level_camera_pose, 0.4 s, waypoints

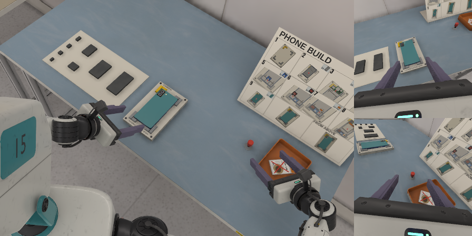R 356 959 418, -24 55 80, 96 0 29, 90. L -74 938 533, 56 64 52, 68 1 -74, 80. Base. Camera 1061, 7 86 50, 100 -8 0
R589740355476555580596500529090 L481735383556564552568501426080 B500500500

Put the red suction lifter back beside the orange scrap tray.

done
